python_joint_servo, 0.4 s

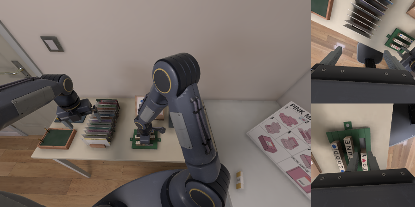R joints -31 47 -16 120 -20 22 150, 364 -85 65, 0 0 -100, -93 37 0, 25. L joints -23 22 -11 98 -17 66 20, 444 166 275, 0 0 -100, 0 -100 0, 110. Torso joints 526. Base. Camera 46 -25 776, 61 -22 -76, -34 -94 0
right.servo_j([-0.549, 0.822, -0.275, 2.094, -0.343, 0.390, 2.621])
right.gripper.move(0.025)
left.servo_j([-0.398, 0.381, -0.193, 1.717, -0.298, 1.145, 0.352])
left.gripper.move(0.110)
torso.move(0.526)
base.move(0.000, 0.000, 0.000)

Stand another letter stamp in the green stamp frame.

right.servo_j([-0.375, 0.680, -0.360, 2.176, -0.349, 0.373, 2.506])
